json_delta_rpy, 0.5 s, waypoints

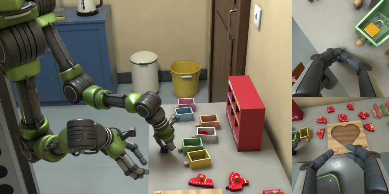R 385 -393 200, 63 -14 -76, -21 -98 0, 32, tips 0 -25 145, 12 24 146, -12 24 146. L 513 -88 33, 12 44 -89, 52 -79 -32, 0, tips 0 6 144, 12 -5 146, -12 -10 147. Base. Camera 309 -1229 920, 10 86 -50, 99 -15 -6

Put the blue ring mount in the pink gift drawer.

{"right": {"grip": 0.26, "thumb": {"thumb_x": 0.0, "thumb_y": -0.7, "thumb_z": 0.0}, "index": {"index_x": 0.0, "index_y": -0.4, "index_z": 0.1}, "middle": {"middle_x": 0.0, "middle_y": -0.1, "middle_z": 0.1}}, "left": {"position": {"x": 26.3, "y": 47.4, "z": 53.6}, "rotation": {"roll": 0.0, "pitch": 0.0, "yaw": 3.0}, "thumb": {"thumb_x": 0.0, "thumb_y": -1.3, "thumb_z": -0.4}, "index": {"index_x": 0.0, "index_y": 0.3, "index_z": 0.0}, "middle": {"middle_x": 0.0, "middle_y": 3.9, "middle_z": -1.8}}}
